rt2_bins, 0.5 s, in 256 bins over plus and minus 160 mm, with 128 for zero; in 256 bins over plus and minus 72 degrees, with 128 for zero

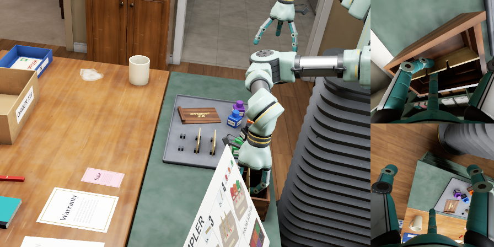R 380 -174 1021, 0 0 -100, 0 100 0, 142, tips 0 -82 147, 71 41 147, -71 41 147. L 369 482 848, -2 12 -99, 13 -98 -12, 68, tips 0 112 126, 7 0 143, -7 0 143. Base. Camera 394 1377 1635, 15 -81 -56, -96 -25 10

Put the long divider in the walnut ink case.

0 128 128 128 128 128 128 0 128 128 128 128 128 128 128 128 128 128 128 128 128 128 128 112 128 128 128 143 122 135 113 122 135 128 128 128
